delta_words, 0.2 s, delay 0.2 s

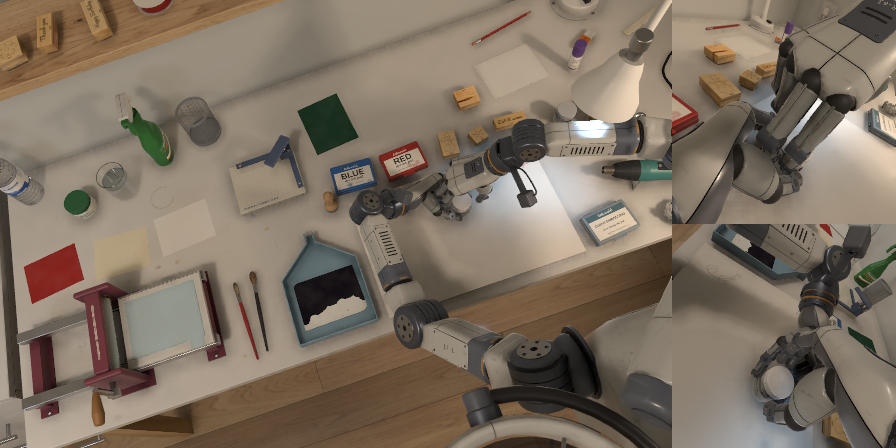R 114 1109 487, 0 100 0, -100 0 -8, 50, tips 15 15 124, 24 78 125, 8 81 125, -9 39 64, -21 39 58. L 109 1145 490, 78 55 -31, -37 0 -93, 35, tips 15 -21 124, 24 -70 125, 7 -72 126, -10 -43 56, -22 -42 50. Camera 1171, -13 92 37, 99 14 0

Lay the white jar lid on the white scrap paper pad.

R left 1 away 2 cw 36 close 1t500500500i500500500m498498500r500501502l500500501 L right 2 down 1 tipaway 0 close 15t500485497i499508499m500509498r500500500l500500500
